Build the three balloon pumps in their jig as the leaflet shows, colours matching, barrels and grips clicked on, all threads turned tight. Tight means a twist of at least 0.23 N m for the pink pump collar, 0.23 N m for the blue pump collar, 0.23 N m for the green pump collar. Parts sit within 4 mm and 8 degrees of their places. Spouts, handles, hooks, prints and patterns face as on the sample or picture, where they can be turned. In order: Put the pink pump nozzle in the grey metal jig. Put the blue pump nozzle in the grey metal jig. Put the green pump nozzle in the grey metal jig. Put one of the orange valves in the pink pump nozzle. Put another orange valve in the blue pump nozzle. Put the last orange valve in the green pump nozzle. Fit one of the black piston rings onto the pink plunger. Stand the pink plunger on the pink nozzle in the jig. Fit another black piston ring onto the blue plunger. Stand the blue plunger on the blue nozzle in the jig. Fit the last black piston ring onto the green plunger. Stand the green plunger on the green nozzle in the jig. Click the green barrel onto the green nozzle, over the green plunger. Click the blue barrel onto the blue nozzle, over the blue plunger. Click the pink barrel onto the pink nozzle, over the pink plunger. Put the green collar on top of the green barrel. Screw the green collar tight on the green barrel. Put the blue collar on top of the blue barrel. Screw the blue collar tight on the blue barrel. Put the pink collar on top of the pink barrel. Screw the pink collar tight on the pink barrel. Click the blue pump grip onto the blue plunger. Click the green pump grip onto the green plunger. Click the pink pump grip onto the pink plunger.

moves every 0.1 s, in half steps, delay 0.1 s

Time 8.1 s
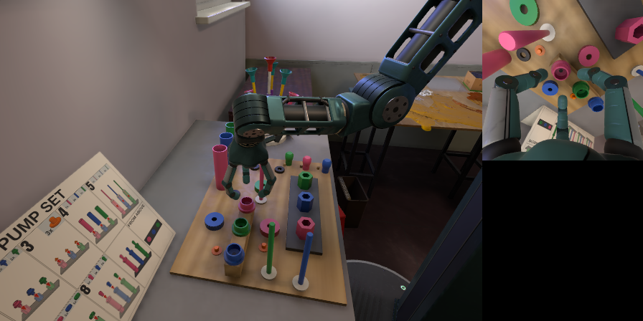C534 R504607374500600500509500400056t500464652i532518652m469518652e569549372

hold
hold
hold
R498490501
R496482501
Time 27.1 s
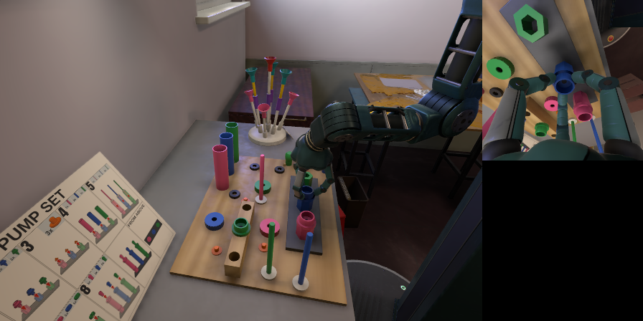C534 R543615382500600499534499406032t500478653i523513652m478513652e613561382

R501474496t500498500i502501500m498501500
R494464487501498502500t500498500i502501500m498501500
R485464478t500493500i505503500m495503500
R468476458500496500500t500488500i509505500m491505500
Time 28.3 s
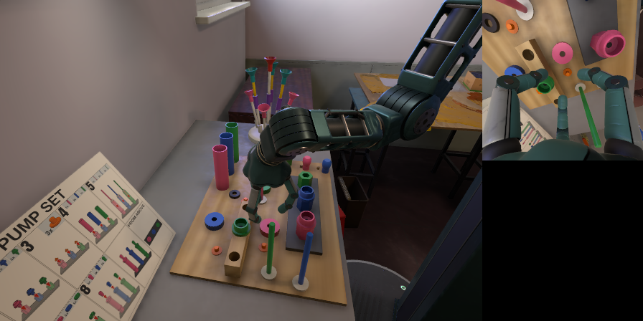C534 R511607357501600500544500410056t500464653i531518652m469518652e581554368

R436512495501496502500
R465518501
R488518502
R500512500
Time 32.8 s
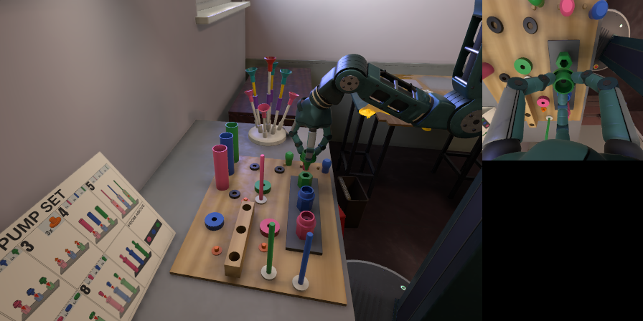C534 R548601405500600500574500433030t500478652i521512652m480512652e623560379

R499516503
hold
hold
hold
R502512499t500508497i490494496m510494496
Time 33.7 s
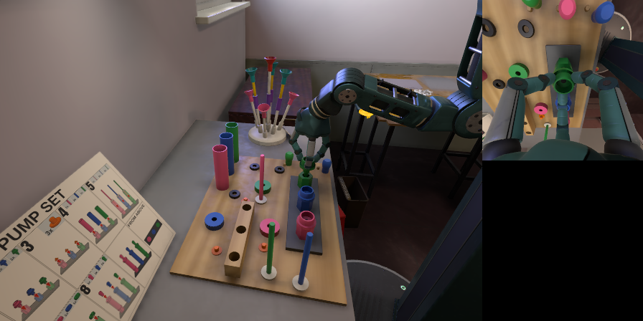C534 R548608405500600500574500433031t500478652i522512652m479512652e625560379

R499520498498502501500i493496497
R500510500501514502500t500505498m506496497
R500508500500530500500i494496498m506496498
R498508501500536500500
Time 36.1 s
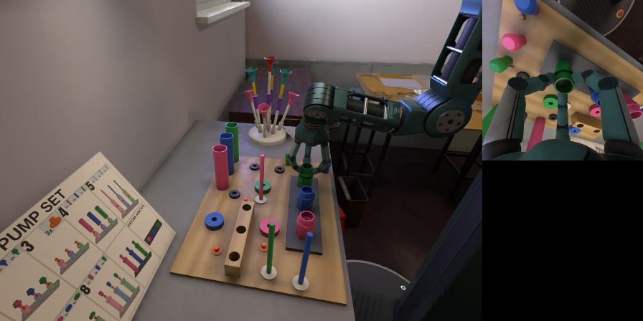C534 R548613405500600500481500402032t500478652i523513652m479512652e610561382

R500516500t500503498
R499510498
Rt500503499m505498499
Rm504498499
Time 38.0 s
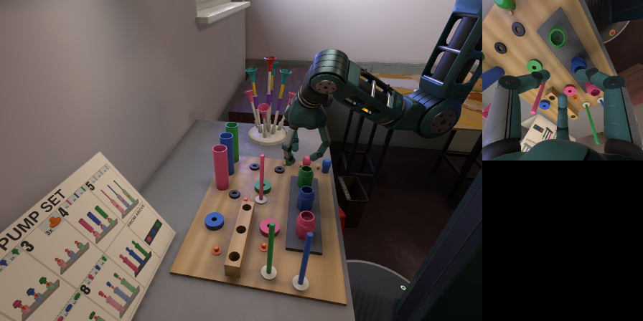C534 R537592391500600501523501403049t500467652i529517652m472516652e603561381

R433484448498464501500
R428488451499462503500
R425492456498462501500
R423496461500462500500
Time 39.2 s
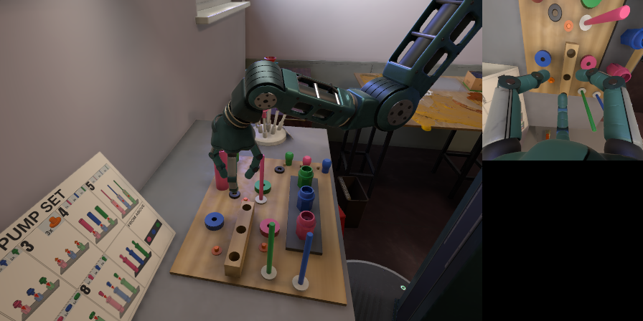C534 R496594370500600500583500444049t500467652i529517652m472516652e573552373

R503502501
hold
hold
hold
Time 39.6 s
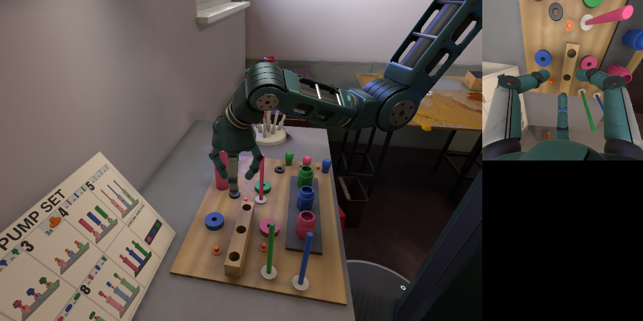C534 R496595370500600500583500444049t500467652i529517652m472516652e574552374

R500504500
R500516500e498516501
R500532500e498534501
R500546500e500544500
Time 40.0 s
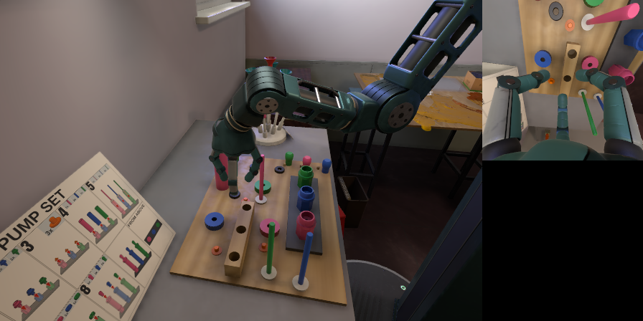C534 R496599370500600500583500444049t500467652i529517652m472516652e574556374

R498552501e500544500
R500550500e500542500
R501542502e500542500
R502536499e500542500
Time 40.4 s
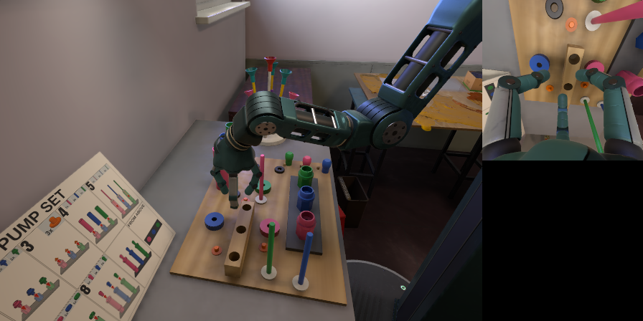C534 R496608370500600500583500444049t500467652i529517652m472516652e574563374

R502526499e497540499
R500512500
hold
hold
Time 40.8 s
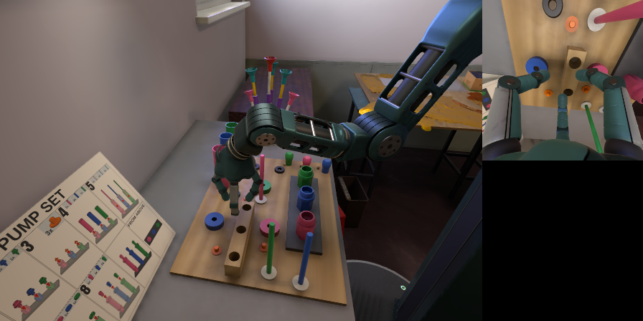C534 R496613370500600500583500444049t500467652i529517652m472516652e574570374

hold
hold
R492500488500494500500
R482500470500486500500
R469504449502478499500
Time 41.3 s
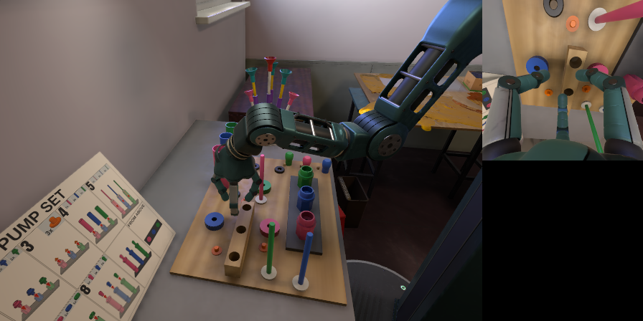C534 R495613369499600500584500446049t500467652i529517652m472516652e573570373

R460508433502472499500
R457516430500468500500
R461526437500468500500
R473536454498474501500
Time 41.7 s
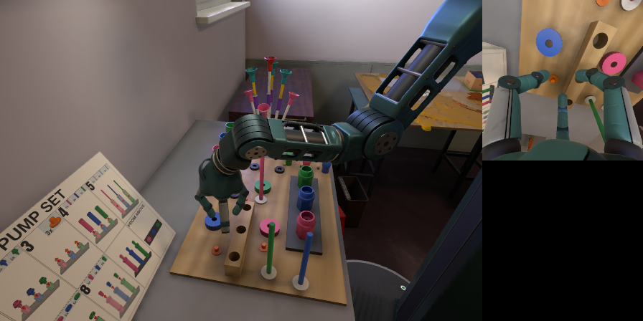C534 R488615356500600501593500463049t500467652i529517652m472516652e567565368

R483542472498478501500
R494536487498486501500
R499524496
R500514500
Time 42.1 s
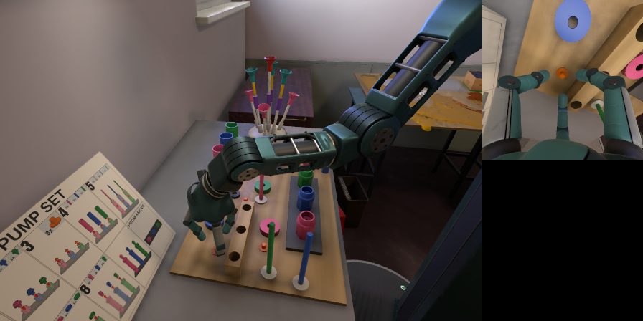C534 R484623348501600500598499480049t500467652i529517652m472516652e563562366

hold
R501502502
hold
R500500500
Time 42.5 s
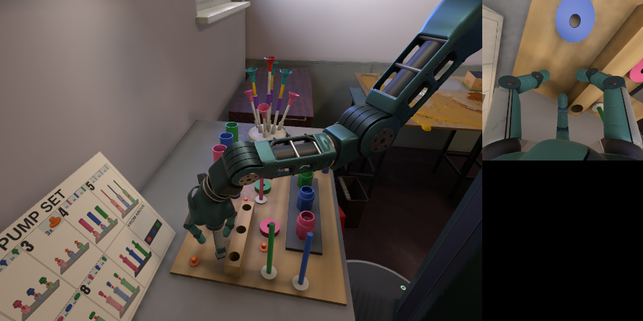C534 R484625348500600500598500479049t500467652i529517652m472516652e563562366

hold
R500498500500498500500t500502500i499499500m502499500
R500484500500496500500t500504500i494496500m503498500
R500468500500494500500t500504500i492496500
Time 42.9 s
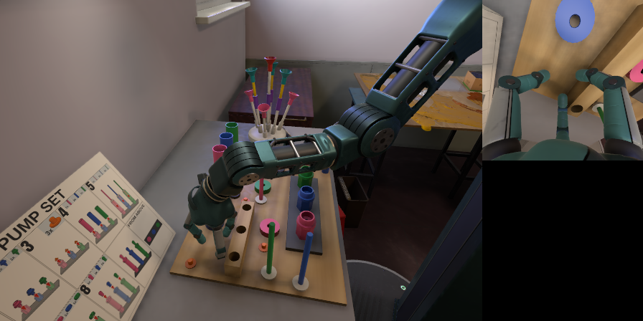C534 R484624348500600500598500480048t500468652i528516652m472516652e563562366

R502448499500490500500t500504500i497498500m503498500
R503438501500488500500t500504500i496498500m503498500
R500446500500490500500t500504500m503498500
R500466500500492500500t500501500i501500500m501499500
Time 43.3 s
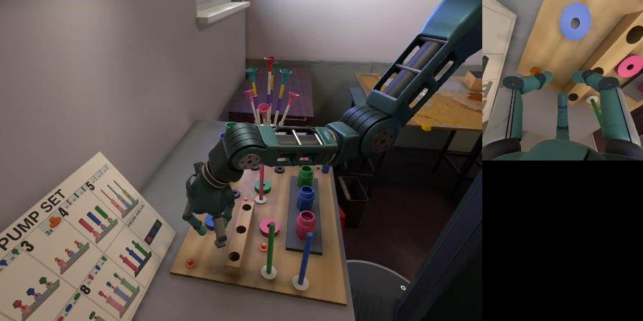C534 R484613348500600500599500487037t500473652i522513652m476514652e564563366

R500484500t500503499i496498499m504498499
R500496500t500501500i499500500m501499500
Ri498499500m502499500
Rt500503500i496498499m504498499
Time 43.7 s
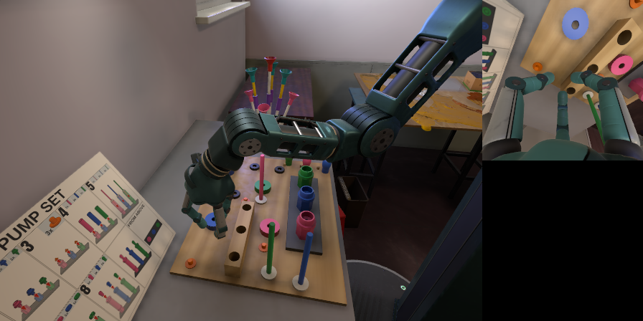C534 R484610348500600500599500490031t500476652i520512652m479512652e564563367

Rt500500501i501500501m500500501 B501500500
Rt500502499i497498499m503498499 B510500500
Rt500499501i502501501m498501501 B525500500
R495502504t500499500 B538500500
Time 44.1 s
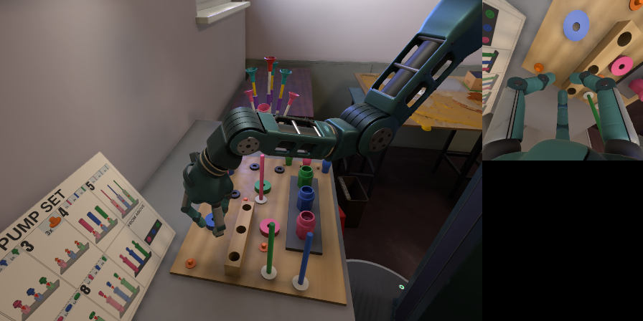C534 R482609349499600500599501490028t500477652i519511652m481511652e562563367

B542500500
B536500500
B522500500
hold
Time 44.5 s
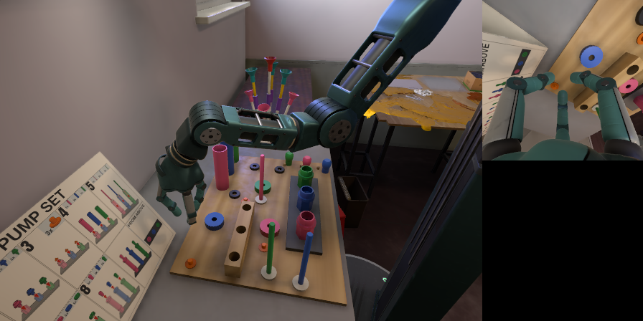C534 R466611359500600500599500490031t500476652i520512652m479512652e548563376

hold
hold
hold
hold
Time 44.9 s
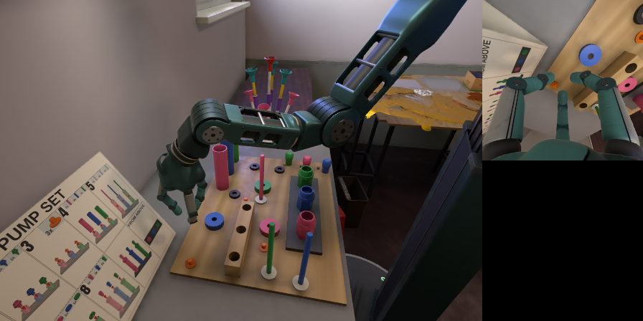C534 R468609358499600500599501490031t500476652i520512652m479512652e547563377

hold
hold
hold
R505498484500494500500
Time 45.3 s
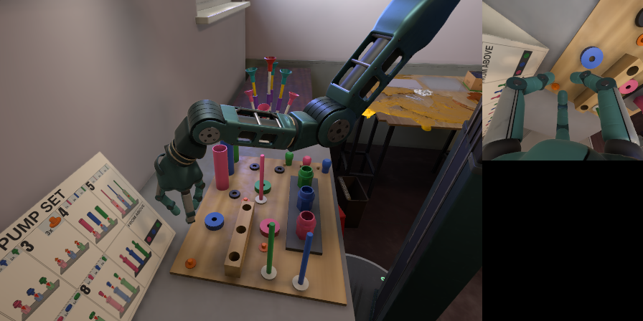C534 R467610359500600500599500490031t500476652i520512652m479512652e547563377

R502502468500488500500
R501508449500482500500
R505514436500478500500
R507524435500478500500
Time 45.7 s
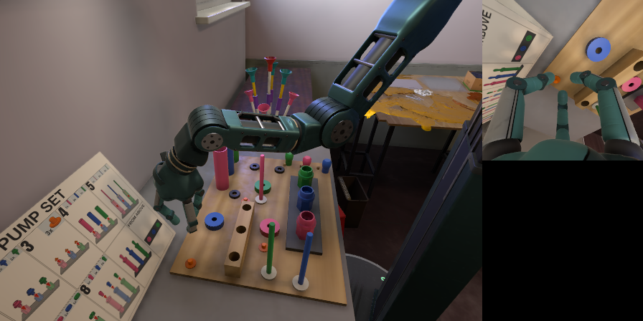C534 R468611348500600500600500503031t500476652i520512652m479512652e547562373

R507534448500478500500
R504544465500478500500
R500550481498482501500
R500542494498488501500
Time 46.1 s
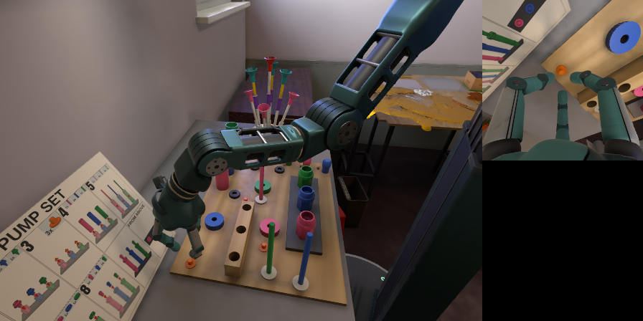C534 R469619340500600501599500517031t500476652i520512652m479512652e547561370

R500526500
R500514500
hold
hold
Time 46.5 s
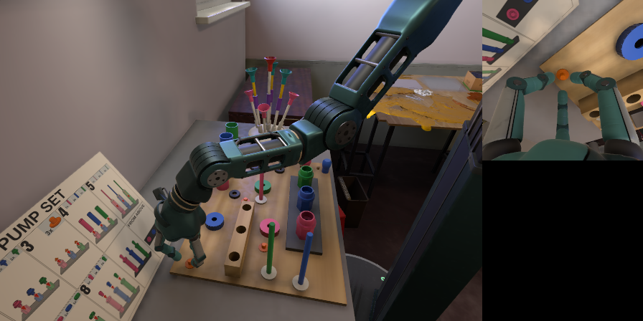C534 R469624340500600500598500520031t500476652i520512652m479512652e547561370

hold
R501514502t500505500i496498500m504498500
R500526500
R500526500i496497500m504498500
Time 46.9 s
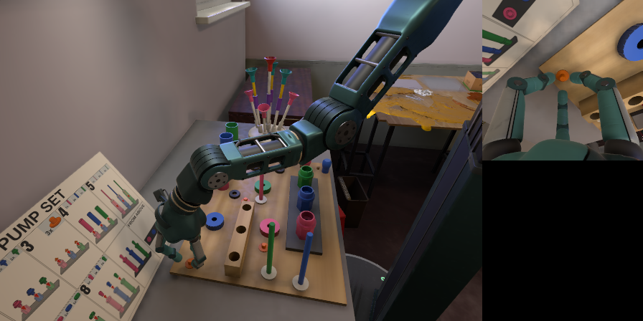C534 R469626340500600500598500520028t500478652i519511653m480511652e546561370

R499520498t500505500i496497500m504497500
R500512500i496497500m504498500
R500504500501500502500t500505500i496497500m504498500
Rt500505500i495497500m504497500
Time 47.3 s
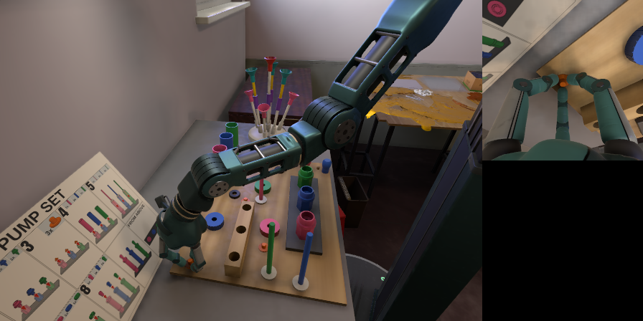C534 R469630340500600500598500520017t500484652i514508653m485509653e546560370

Rt500505500i495497500m504497500
Rt500505500i495497500m505497500
Rt500502499i496498498m503498498
Rt500504497i492496495m507496495
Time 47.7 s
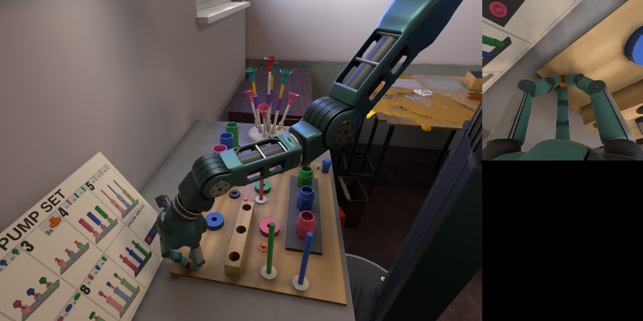C534 R469630340499600500598501520010t500488653i511507654m487507654e546560370

R500494500500506500500t500508495i488493492m511493492
R500482500500516500500m512493493
R500474500500526500500
R500474500500532500500
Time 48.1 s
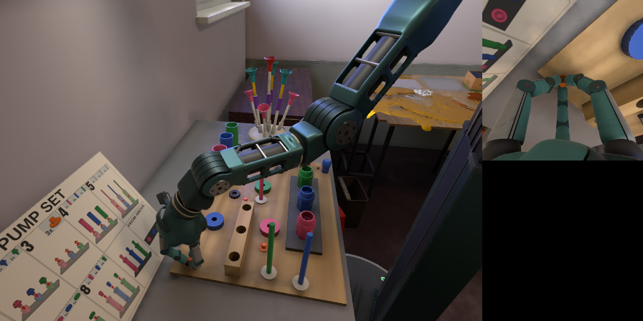C534 R469627340499600500599501512010t500488652i511507653m487508653e546560370

R500478500500528500500
R500484500500522500500
hold
R500498500
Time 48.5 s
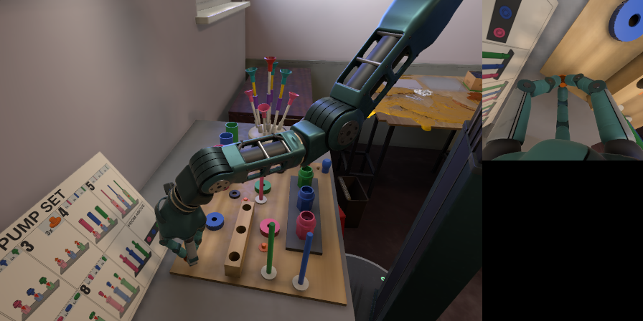C534 R469623340499600500600501493010t500488652i511507653m487508653e546559368

hold
hold
R500496500
R500486500e499484498
R500470500e499466498
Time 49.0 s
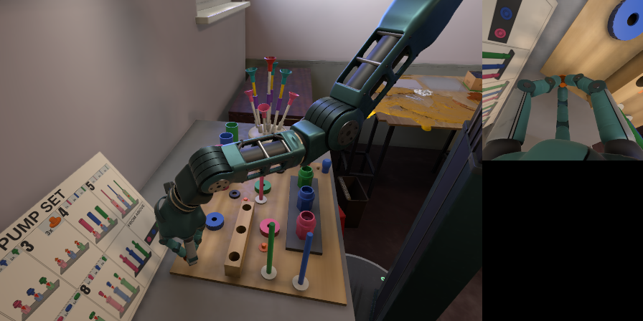C534 R469622340499600500600501493010t500488652i511507653m487508653e546559368

R500456500e500456500
R500446500e500458500
R501448502e500460500
R501458502e500460500
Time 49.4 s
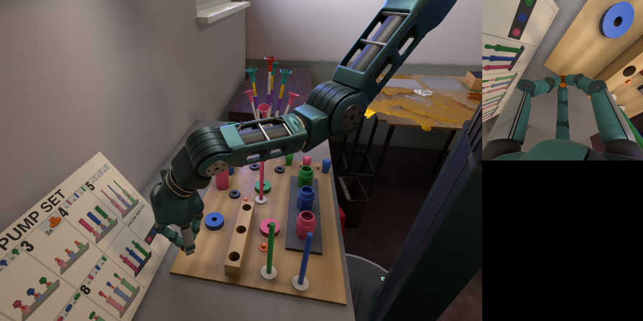C534 R469612340499600500600501493010t500488652i511507653m487508653e546551368

R500462500e500458500
R500460500e499458498
R500458500e500458500
R500460500e500458500
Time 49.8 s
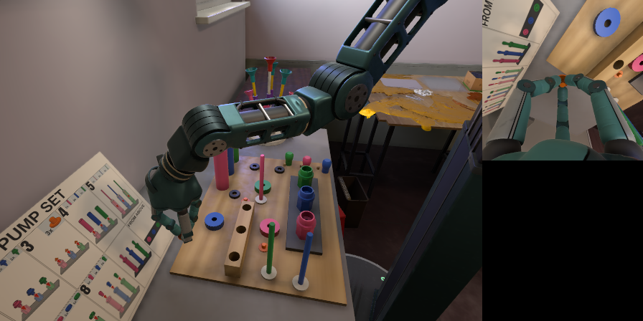C534 R469602340499600500600501493010t500488652i511507653m487508653e546540368

R500470500e499458498
R500486500e499472498
hold
hold
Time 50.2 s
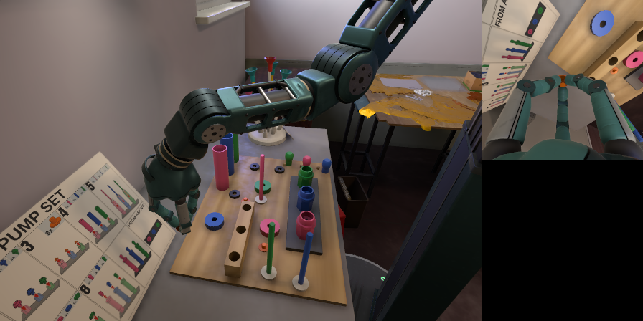C534 R469598340499600500600501493010t500488652i511507653m487508653e546534368

R500498500
hold
hold
R513500502
R530500507
